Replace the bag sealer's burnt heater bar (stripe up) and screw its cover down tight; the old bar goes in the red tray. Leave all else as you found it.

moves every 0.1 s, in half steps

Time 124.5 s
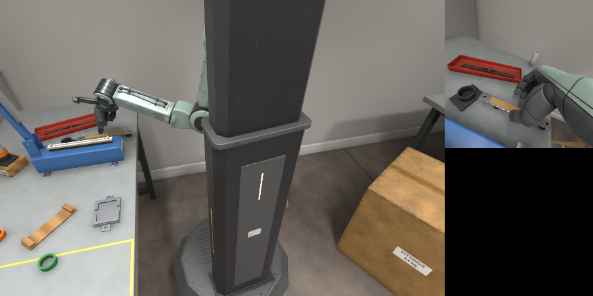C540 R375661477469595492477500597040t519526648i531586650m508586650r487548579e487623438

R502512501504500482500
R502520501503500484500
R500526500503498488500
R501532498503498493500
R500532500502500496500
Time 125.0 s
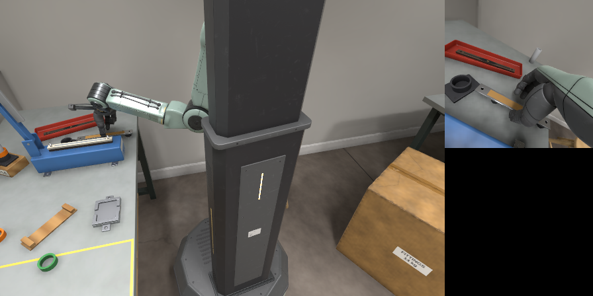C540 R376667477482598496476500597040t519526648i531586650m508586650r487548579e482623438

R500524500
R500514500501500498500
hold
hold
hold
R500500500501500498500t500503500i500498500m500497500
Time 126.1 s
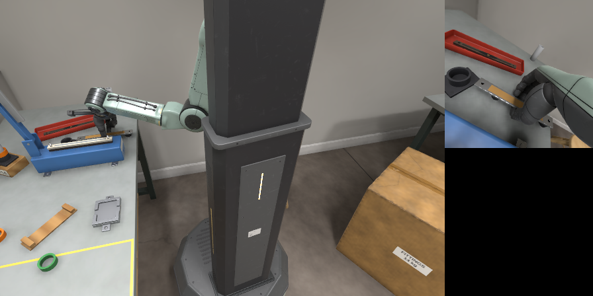C540 R376671477488599497477500597028t520532648i531580650m508579650r487548579e479622439

Rt500503500i500496500m500495500
R500500500501500498500t500503500i500496500m500495500
Rt500499500m500500499
Ri500496500m500501499
R500494500t500504499i500499500m500497499
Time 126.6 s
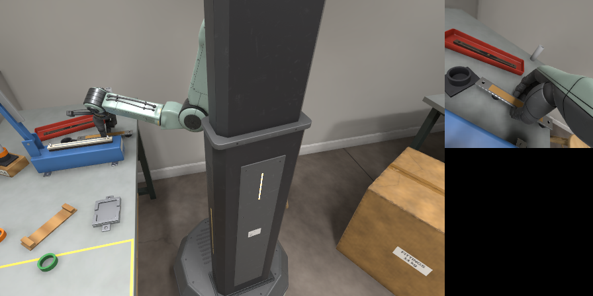C540 R376671477489599498477500597025t520532649i531576650m508576649r487548579e479622439

R500488500t501512497i499497499m500493498r500500498
R500476500t501519495i499495498m500491497r500500496
R500466500t501519495i499493498m499491497
R500462500i499493498r500500496
R500462500t501517496r500500497
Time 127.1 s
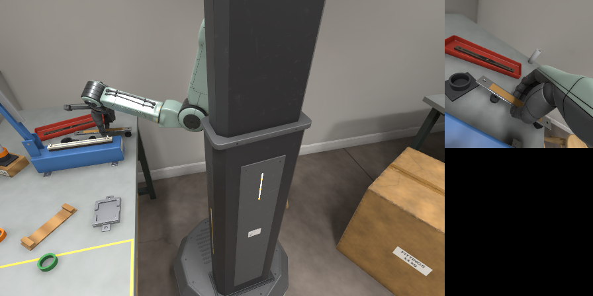C540 R376664477488599498477500597021t520535648i531576650m508575650r487548575e478622439

R500472500m500490496r500500497
R500484500r500500497
R500492500
Rr500501497
hold
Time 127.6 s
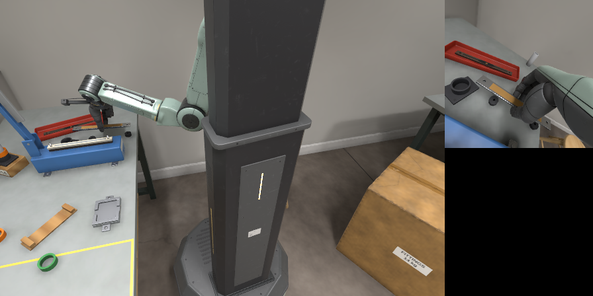C540 R376660477488599497477500597021t520535649i530576650m508575650r487549571e477621439

hold
R500486500r499501498
R500468500
R497446492
R496432479r500502499
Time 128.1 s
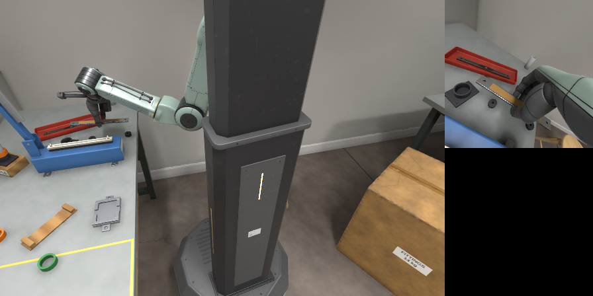C540 R376651476488599498477500597021t520535649i530576650m508575650r486550568e476621439

R491440457499498497500
R484460436500498496500
R479482417502498496500
R476494405500498496500
R478500410501498494500
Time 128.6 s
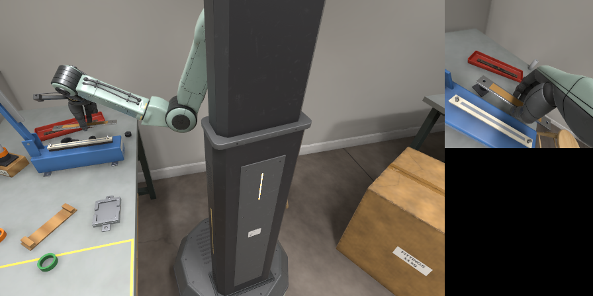C540 R372644457491600498475500597021t520535649i530576650m508575650r486552567e468618433

R481500422500496496500
R487508444
R493514466
R497516486
R499514497500500500500
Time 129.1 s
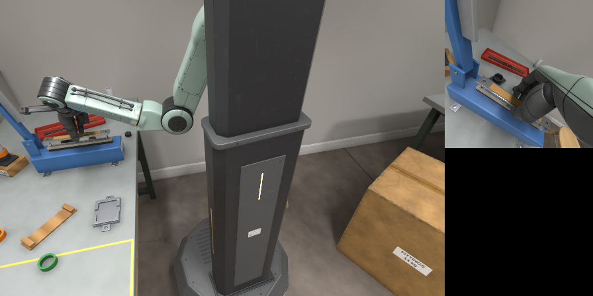C540 R368647444493600498474500597021t520535649i530576650m509575650r486552567e465617429

hold
hold
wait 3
R500502500
R500506500
R503508499
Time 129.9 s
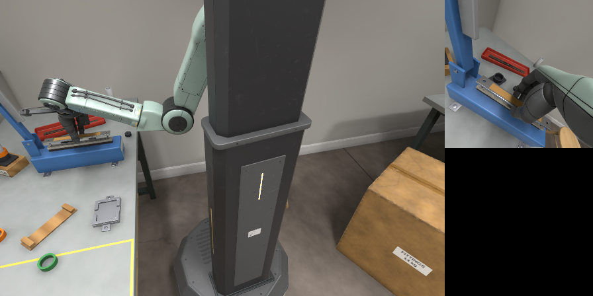C540 R368648444493600498474500596021t520535649i530576650m508575650r486552567e465617429

R503510499
R500512500
R500510500
R500506500
R500502500
